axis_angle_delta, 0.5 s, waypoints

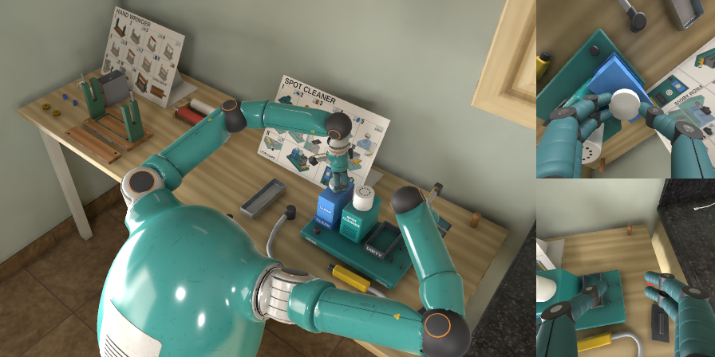R 491 -364 251, 64 -8 -77, -12 -99 0, 51, tips 0 -35 145, 12 34 146, -12 34 146. L 533 -67 180, 16 1 -99, 69 72 12, 31, tips 0 25 144, 12 -25 146, -12 -23 146. Base. Camera -437 -585 1219, 56 45 -69, 63 -78 0

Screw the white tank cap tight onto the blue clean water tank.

right position: 0.0 0.0 0.0; gripper: 5.2; thumb: 0.0 0.0 0.0; index: 0.0 0.0 0.0; middle: 0.0 0.0 0.0
left position: 0.5 0.0 -0.6; rotation: -0.17 -0.98 -0.09 0.2; gripper: 1.6; thumb: 0.0 -3.2 -1.5; index: 0.0 2.9 -1.2; middle: 0.0 2.6 -1.0
